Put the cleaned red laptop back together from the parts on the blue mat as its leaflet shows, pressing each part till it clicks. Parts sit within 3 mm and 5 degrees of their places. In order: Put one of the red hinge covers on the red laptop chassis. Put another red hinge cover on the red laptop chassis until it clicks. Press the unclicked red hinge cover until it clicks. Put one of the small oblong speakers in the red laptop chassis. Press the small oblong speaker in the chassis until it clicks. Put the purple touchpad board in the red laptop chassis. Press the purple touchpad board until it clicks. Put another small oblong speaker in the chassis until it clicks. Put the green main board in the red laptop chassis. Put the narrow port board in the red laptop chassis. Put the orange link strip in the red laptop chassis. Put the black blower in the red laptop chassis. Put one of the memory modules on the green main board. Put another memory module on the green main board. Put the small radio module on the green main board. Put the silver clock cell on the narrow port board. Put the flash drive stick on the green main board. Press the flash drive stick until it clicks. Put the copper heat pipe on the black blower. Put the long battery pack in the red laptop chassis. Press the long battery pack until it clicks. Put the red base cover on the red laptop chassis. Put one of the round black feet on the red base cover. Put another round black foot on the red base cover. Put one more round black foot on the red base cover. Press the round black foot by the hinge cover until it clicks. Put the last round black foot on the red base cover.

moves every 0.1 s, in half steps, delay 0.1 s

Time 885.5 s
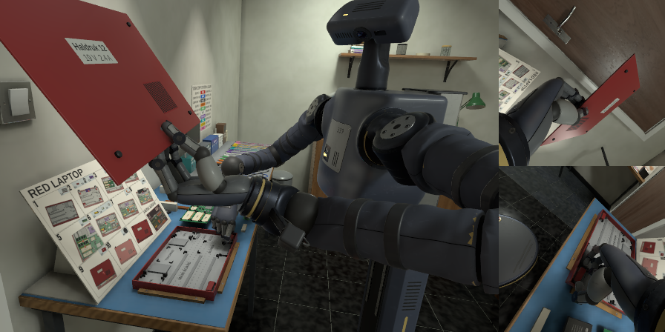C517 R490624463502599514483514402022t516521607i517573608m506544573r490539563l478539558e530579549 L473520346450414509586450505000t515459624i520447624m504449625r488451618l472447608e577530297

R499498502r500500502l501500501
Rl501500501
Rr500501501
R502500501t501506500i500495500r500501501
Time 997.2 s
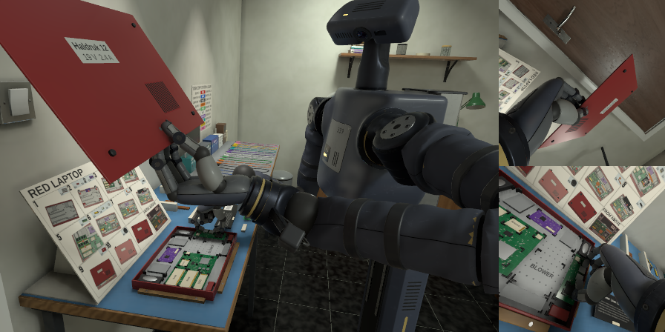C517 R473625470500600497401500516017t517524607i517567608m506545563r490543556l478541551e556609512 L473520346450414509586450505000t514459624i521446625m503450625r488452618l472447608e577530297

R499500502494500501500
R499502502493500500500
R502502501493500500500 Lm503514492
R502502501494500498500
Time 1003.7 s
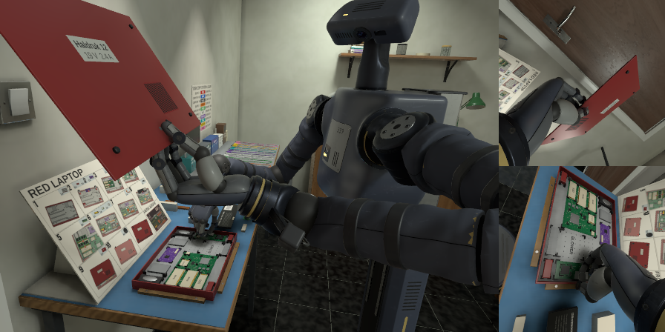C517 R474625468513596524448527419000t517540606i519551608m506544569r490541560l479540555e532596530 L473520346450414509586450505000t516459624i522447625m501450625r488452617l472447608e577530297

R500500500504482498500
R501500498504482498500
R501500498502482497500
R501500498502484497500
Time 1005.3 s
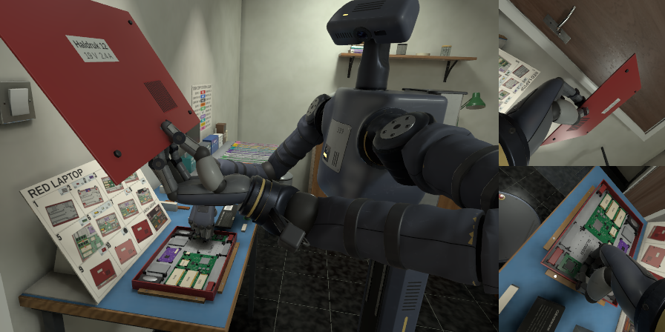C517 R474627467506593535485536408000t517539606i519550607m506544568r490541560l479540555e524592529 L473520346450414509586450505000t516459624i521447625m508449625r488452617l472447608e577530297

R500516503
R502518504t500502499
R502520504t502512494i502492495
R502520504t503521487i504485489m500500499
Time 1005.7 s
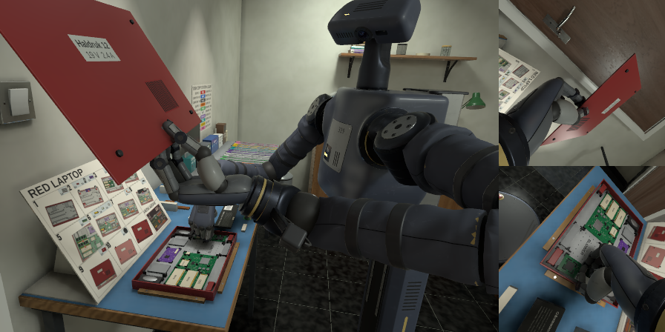C517 R474627467505594535485535408000t518538605i520549605m506544568r490541560l479540555e524592529 L473520346450414509586450505000t516459624i521447625m508449625r488452617l472447608e577530297

Rt504526482i505481484m500500497r500501498l500501498 Li498521489m497514492
Rr500501497
Ri505481484m500500497l500501498
Rm500501498r500501498l500501498 Lm501512493
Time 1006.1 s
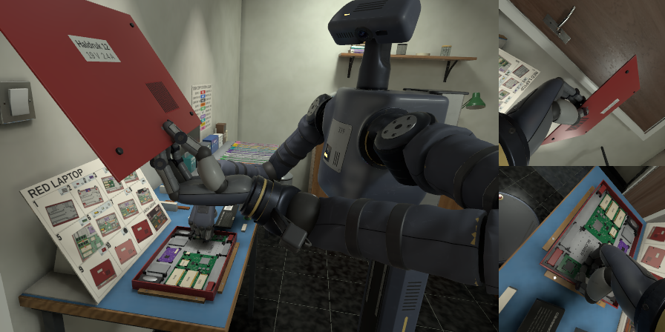C517 R474627467505594534485534407000t518539605i520548606m506544565r490542558l478541553e524592529 L473520346450414509587450505000t515459624i522447625m504449625r488452617l472447608e577530297

R502510507501502498500t503523485i504483486l500500499
R502490507500502500500t501511495i501496495m500499503r500500502l501499502 Lm502511494
R506474525497512500500t500496501i498511500m500499508r500499504l500499503
R515462557493530502500t500488501i498516501m500500506r500498508l501498506
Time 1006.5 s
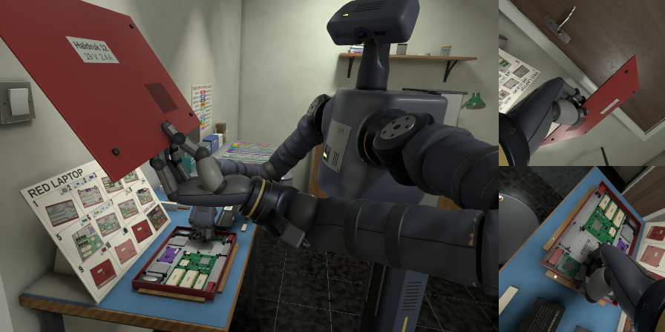C517 R474626468506594533483534407000t518541605i521550606m506544566r490542558l478541553e524592530 L473520346450414509586450505000t515459624i522447625m501450625r488452617l472447608e577531297

R525464582492544504500m500500506l500499503
R530474596491550506500m500500504
R531484601489554504500i499502500r500500502l500500502
R531490604491556506500e610466567
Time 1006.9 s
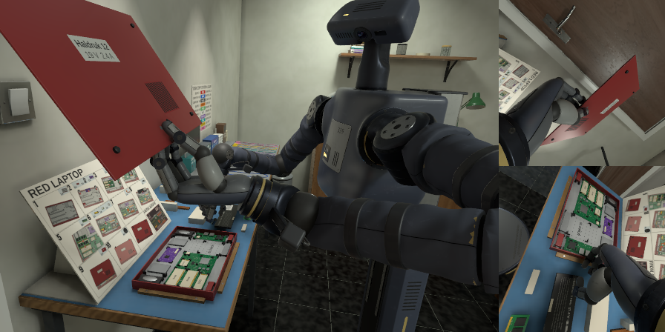C517 R479619486513596523452526416010t518529607i518565608m506543574r490540565l478540557e537588544 L473519346450414509586450505000t515459624i522447625m501450625r488452617l472447608e577530297

R532492603491556508500e616464553
R533496601491554508500l501500501e618466537
R532498603493554510500e617476514 Lt502462477i497522488r501501500
R532500603496556509500e616492490
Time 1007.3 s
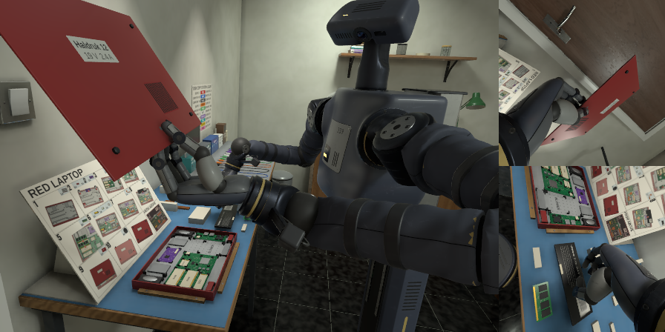C517 R486617511513599508417515446011t518528607i517566608m506543574r490540566l479539559e568579557 L473520346450414509586450505000t515459624i522447625m502450625r488452617l472447608e577531297

R534504604497556510500e609506470
R534508604499556512500e598514454
R535512602500554510500e584518446
R535514600500554510500
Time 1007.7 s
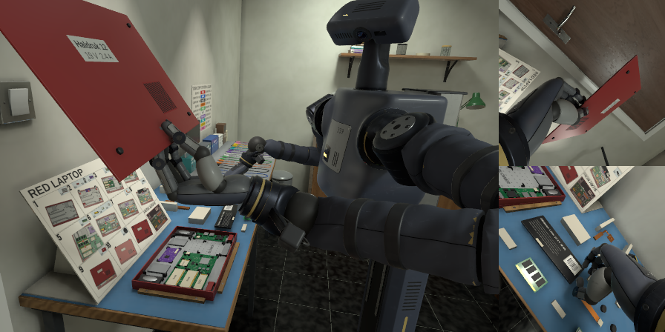C517 R492618534506600501401506485011t518528607i517566608m506543574r490540566l479539559e591581549 L473519346450414509586450505000t515459624i522447625m502449625r489451618l472447608e577530297

R530520586500548510500
R525524569502538507500 Li497521489m503512493
R518528546502526504500
R507528520502514501500
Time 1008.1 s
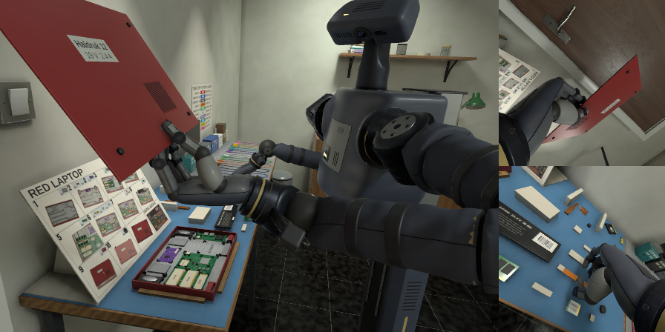C517 R497623550500600499401500515011t518528607i517566608m506543574r490540566l479539559e600585540 L473520346450414509586450505000t516459624i521447625m508449625r489451618l472447608e577530297

R501520506
R500510500
hold
hold
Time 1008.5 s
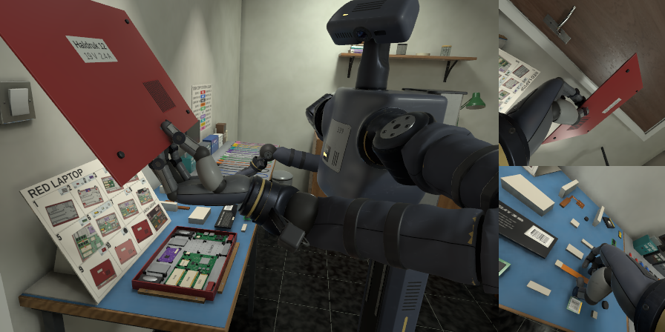C517 R497626550500600500401500517011t518528607i517566608m506543574r490540566l479539559e600586539 L473520346450414509586450505000t516459624i521447625m508449625r489451618l472447608e577530297

hold
hold
R501510498499498502500
R500520497
R501520498
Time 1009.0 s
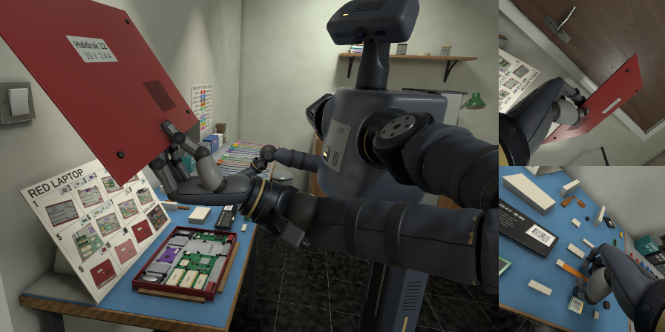C517 R497628550500600499401500516011t518528607i517566608m506543574r490540566l479539559e600586538 L473520346450414509586450505000t516459624i521447625m508449625r489451618l472447608e577530297

R500514500
R500508500
hold
hold
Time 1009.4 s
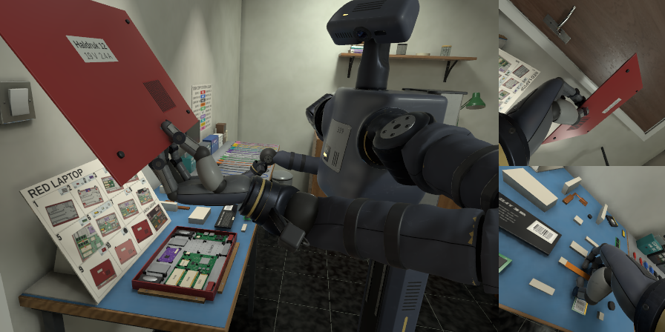C517 R497630550500600500401500516011t518528607i517566608m506543574r490540566l479539559e600587537 L473520346450414509586450505000t516459624i521447625m508449625r489451618l472447608e577530297

Rt500504500i501496500 Lm497514492
Rt500505500i501495500
hold
Ri500495500 Li498522488m501512493r500502499
Rt500501500i500495500
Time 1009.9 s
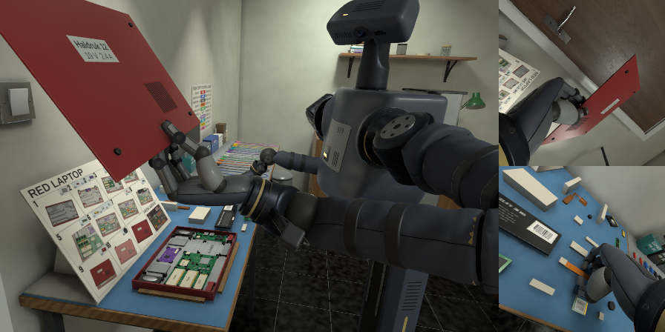C517 R497630550500600500401500516004t518533607i518561608m506543574r490540566l479539559e600587537 L473520346450414509586450505000t515459624i521447625m503449625r489451618l472447608e577530297

Rt500502500i501495500 Lt503462477m502511494
Rt500503500i501495500
Rt500500499i500499500
Rt500501498i500498498m500500499r500500499
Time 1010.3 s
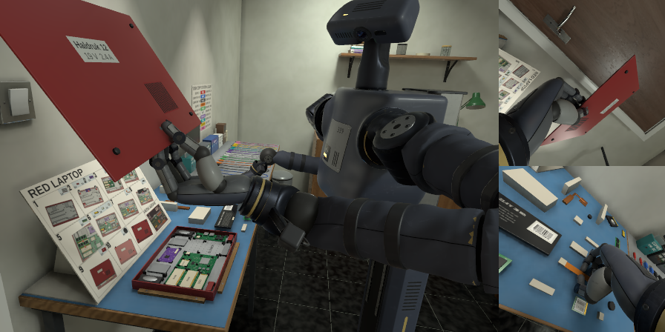C517 R497630550500600500401500516001t518534607i519556609m506543574r490540566l479539559e600587537 L473520346450414509586450505000t515459624i521447625m502449625r489451617l472447608e577530297

Rt500503497i500496497m500500497r500500497l500500497
hold
Rt500504498m500500497r500500497
Rm500500497r500500497l501501498
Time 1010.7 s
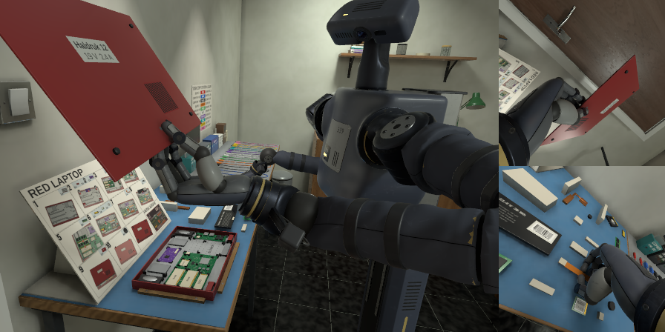C517 R497630550500600500401500516001t518534606i518557608m507544572r490540564l479539557e600587537 L473520346450414509586450505000t515459624i521447625m502449625r489451617l472447608e577530297

Ri501495498m500500497r500500497l501501498
Rm500500497r500500497l500501498
hold
R500490500m500500497r500501498l500500498
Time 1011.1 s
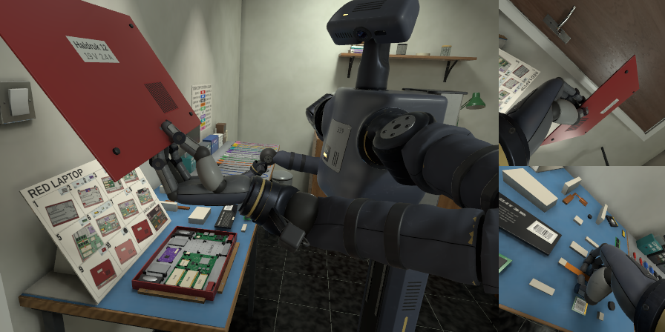C517 R497630550500600500401500516001t518534607i519556608m507544568r490540560l479541554e600587537 L473520346450414509586450505000t515459624i521447625m502449625r489451617l472447608e577530297

R500478497
R495470481
R485468461m500501499r500501499l500501499
R475470438
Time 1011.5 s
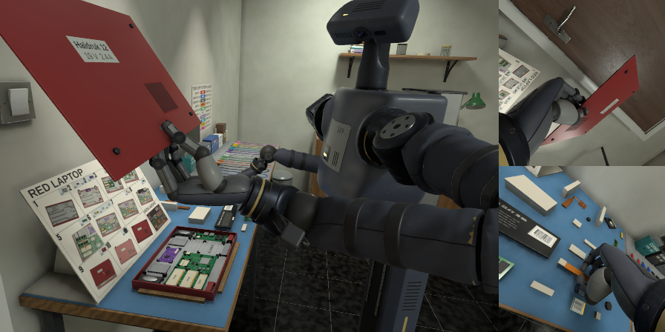C517 R496625547500600499401500516001t518534607i519556608m507544565r490541559l479540553e599587538 L473520346450414509586450505000t515459624i521447625m502449625r489451617l472447608e577530297

R466476419
R464482409r499501499
R463486406
R462490405
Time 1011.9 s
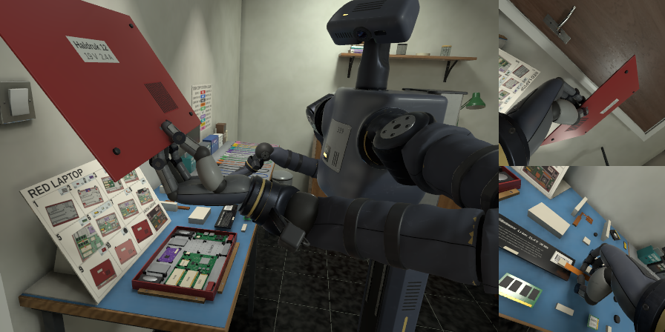C517 R491620531500600500401500516001t518534607i519556608m507545565r490542558l478541552e592592536 L473520346450414509586450505000t515459624i521447625m502449625r489451617l472447608e577530297

R462492405
R463492404
R463494404
R463496406
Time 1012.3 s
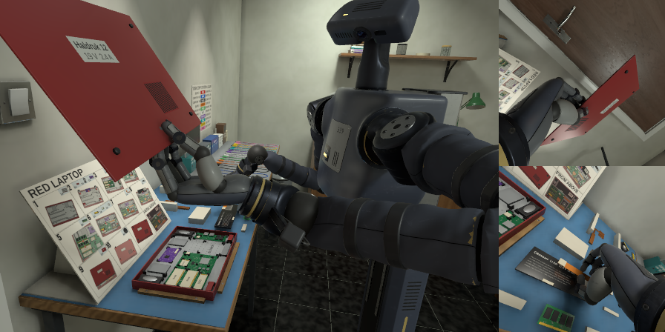C517 R482618507500600500401500516001t518534607i519556608m507545565r490542557l478542552e574603527 L473520346450414509586450505000t515459624i521447625m502449625r489451617l472447608e577530297

R463498406
R463500404
R463500404
R462502405 Li498523488m503512494
